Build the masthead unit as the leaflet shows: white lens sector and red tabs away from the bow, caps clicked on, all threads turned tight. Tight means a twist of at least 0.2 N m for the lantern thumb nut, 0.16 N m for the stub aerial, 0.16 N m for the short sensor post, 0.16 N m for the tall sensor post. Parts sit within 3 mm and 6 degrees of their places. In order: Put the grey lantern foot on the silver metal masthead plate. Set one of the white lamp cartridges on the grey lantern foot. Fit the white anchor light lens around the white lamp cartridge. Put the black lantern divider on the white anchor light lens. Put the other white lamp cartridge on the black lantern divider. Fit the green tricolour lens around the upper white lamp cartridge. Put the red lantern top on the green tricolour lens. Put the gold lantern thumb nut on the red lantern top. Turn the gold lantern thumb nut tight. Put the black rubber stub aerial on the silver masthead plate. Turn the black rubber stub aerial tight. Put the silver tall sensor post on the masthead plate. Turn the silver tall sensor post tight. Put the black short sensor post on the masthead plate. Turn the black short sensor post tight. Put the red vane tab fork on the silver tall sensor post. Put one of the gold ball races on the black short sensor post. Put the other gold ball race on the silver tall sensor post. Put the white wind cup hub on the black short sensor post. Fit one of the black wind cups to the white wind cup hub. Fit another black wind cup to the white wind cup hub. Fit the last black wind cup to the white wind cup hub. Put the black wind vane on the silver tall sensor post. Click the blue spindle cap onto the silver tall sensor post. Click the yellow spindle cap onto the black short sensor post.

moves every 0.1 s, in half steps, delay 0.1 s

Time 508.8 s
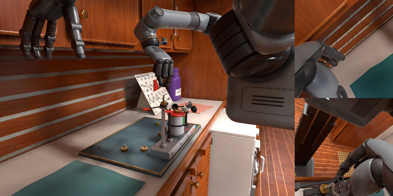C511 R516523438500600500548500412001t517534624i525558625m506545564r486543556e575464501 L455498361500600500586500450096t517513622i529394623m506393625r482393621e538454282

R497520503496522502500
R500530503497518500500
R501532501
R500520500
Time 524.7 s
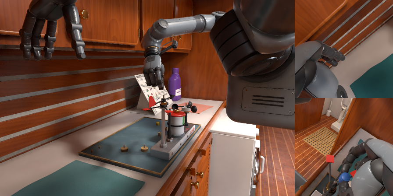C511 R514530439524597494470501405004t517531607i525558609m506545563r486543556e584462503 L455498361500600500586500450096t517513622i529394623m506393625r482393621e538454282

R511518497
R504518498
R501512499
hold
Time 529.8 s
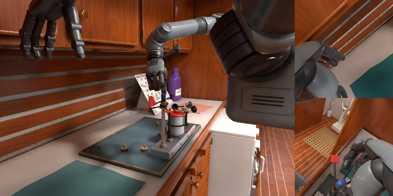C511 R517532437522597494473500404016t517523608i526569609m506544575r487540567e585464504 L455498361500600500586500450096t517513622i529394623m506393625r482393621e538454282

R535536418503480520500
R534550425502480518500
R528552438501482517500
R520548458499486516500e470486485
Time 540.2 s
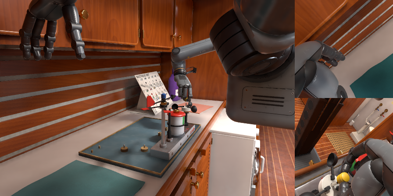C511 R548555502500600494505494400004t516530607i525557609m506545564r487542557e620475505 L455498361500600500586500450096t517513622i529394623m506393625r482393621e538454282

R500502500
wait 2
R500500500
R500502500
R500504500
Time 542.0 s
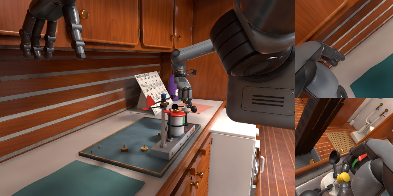C511 R548557502500600494505494400004t516530607i525557609m506545564r487542557e619476505 L455498361500600500586500450096t517513622i529394623m506393625r482393621e538454282

hold
hold
R501502499
hold
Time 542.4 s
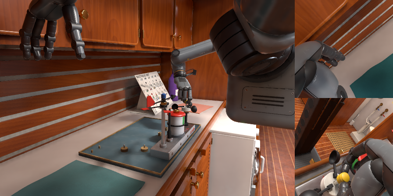C511 R548557502500600494505494400004t517530607i525557609m506545564r486543556e619476505 L455498361500600500586500450096t517513622i529394623m506393625r482393621e538454282

R501504501
R500504500
R500504500
R500504500
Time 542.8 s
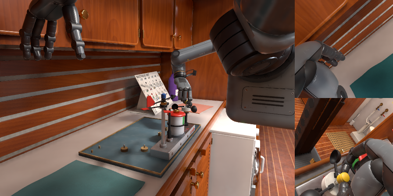C511 R548558502500600494505494400004t517530608i525557609m506545564r486543556e619476505 L455498361500600500586500450096t517513622i529394623m506393625r482393621e538454282

R500504500
R500504500
hold
hold
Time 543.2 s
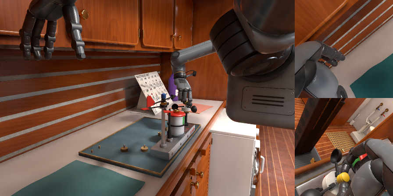C511 R548559502500600494505494400004t517530608i525557609m506545564r486543556e618476505 L455498361500600500586500450096t517513622i529394623m506393625r482393621e538454282

hold
R500502500t503513495i499489493
R500508500t503514494i499488492
R500512500t504515494i499486492
R500512500
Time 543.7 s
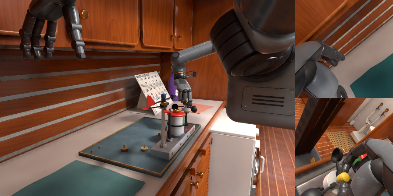C511 R548560502500600494505494400004t516531607i525557608m506545564r486543556e618476506 L455498361500600500586500450096t517513622i529394623m506393625r482393621e538454282

R500512500
R500512500
hold
R500500503
R501500501
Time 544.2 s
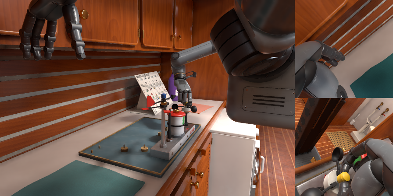C511 R548561502500600494505494400004t516531607i525557608m506545564r486543556e618477506 L456498360499600500586501450096t517513622i529394623m506393625r482393621e538454282

R500502500
hold
hold
hold
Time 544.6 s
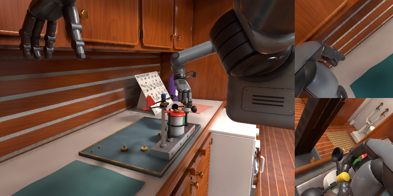C511 R548560502500600494505494400003t517531607i525557609m506545564r486543556e618477506 L455498361500600500586500450096t517513622i529394623m506393625r482393621e538454282

Rt502509497i499491495
Rt500501499i500498499
Rt500499500i500501500
Rt500499500i500502500
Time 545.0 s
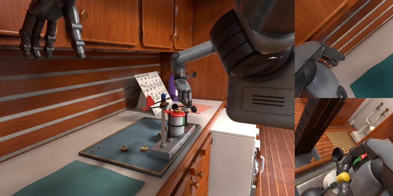C511 R548560502500600494505494400004t516530607i525557609m506545564r486543556e618477506 L455498361500600500586500450096t517513622i529394623m506393625r482393621e538454282

Rt500498500i500502500
Rt500497500i500502500
Rt501492500i501510500m500499503r500499503
Rt501492500m500499507r500498506
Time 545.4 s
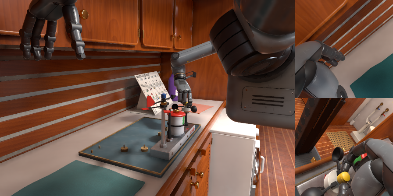C511 R548561502500600494505494400009t516527607i525560609m506545564r486543556e618477506 L455498361500600500586500450096t517513622i529394623m506393625r482393621e538454282

Rt501497500m500499507r500498508
Rt500502500i500502500m500500506r500499506
Rt500503500m500500504r500499504
Rm500500503r500500503
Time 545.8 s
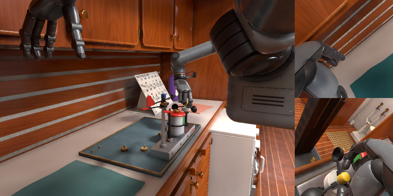C511 R548561502500600494505494400017t517523607i526569609m506544572r487540564e618477506 L455498361500600500586500450096t517513622i529394623m506393625r482393621e538454282

R500490500m500500502
R501468501
R502444504t500495500i500505500
R500426508t500489502i501510501
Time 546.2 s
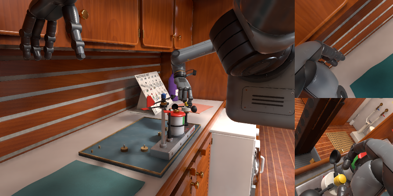C511 R548556502500600494505494400016t517524607i526569609m506544575r487541567e619476505 L455498361500600500586500450096t517513622i529394623m506393625r482393621e538454282

R499416516t500486507i501513507
R499414524i501510507
R499422527i500506505
R498436526t500497503
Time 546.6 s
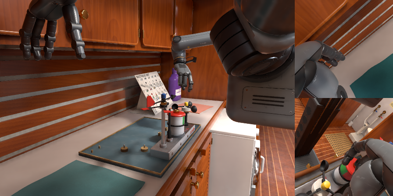C511 R548539506499600494505494400037t517510614i527583616m506544575r487541567e622473503 L455498361500600500586500450096t517513622i529394623m506393625r482393621e538454282

R498456520
R499478510
hold
hold
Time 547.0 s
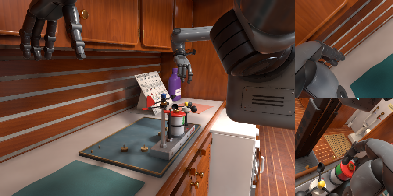C511 R548531509500600494505494400039t517508616i527584617m506544575r487541567e622472503 L455498361500600500586500450096t517513622i529394623m506393625r482393621e538454282

hold
hold
hold
hold
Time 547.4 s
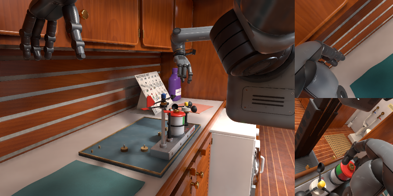C511 R548531509500600494505494400039t517508616i527584617m506544575r487541567e622472503 L455498361500600500586500450096t517513622i529394623m506393625r482393621e538454282

hold
hold
hold
hold
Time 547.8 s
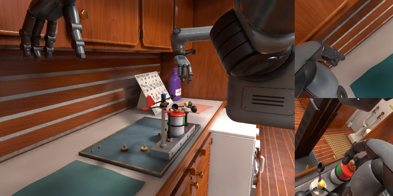C511 R548531509500600494505494400039t517508616i527584617m506544575r487541567e622472503 L455498361500600500586500450096t517513622i529394623m506393625r482393621e538454282

done
